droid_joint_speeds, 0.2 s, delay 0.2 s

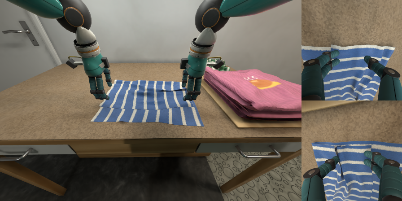R joints 91 44 -98 85 83 -59 -117, 543 -143 847, 20 -1 -98, -98 0 -20, 60, tips 0 -39 146, 12 38 147, -12 38 147. L joints 95 48 -107 86 -91 52 60, 547 179 849, 21 0 -98, 98 0 21, 60, tips 0 39 146, 12 -38 147, -12 -38 146. Torso joints 488. Base. Head 0 37. Camera 195 0 1060, 80 0 -60, 0 -100 0

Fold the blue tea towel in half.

[-0.02, -0.02, 0.00, -0.02, -0.01, 0.01, 0.00, 0.52, 0.000, 0.000, 0.000, 0.000, 0.000, 0.000, 0.000, 0.000, 0.000, -0.02, -0.02, 0.00, -0.02, -0.01, -0.01, 0.00, 0.52, 0.000, 0.000, 0.000, 0.000, 0.000, 0.000, 0.000, 0.000, 0.000, 0.000, 0.000, 0.000, 0.00, 0.00, 0.00]
